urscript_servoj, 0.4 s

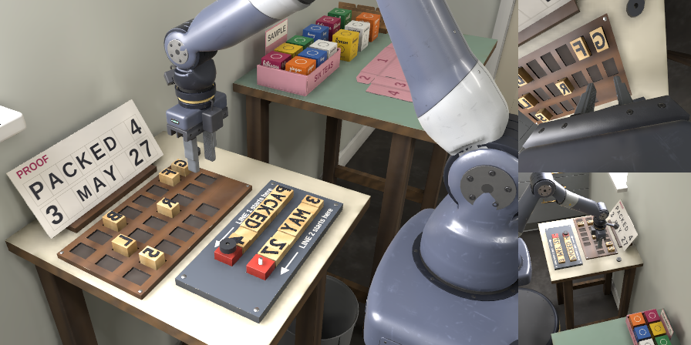R joints 0 42 81 0 56 6, 546 4 69, 0 0 -100, -10 -100 0, 36. Torso joints 459. Base. Camera 37 655 607, 42 -71 -57, -86 -50 -1
servoj([-0.0063, 0.7358, 1.4222, 0.0006, 0.9840, 0.1051])
rq_move(173)
set_torso([0.459])
set_base([0.000, 0.000, 0.0000])

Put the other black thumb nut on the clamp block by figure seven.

servoj([0.0992, 0.8784, 1.1584, -0.0057, 1.1024, -0.2683])
set_base([0.000, 0.000, 0.0003])
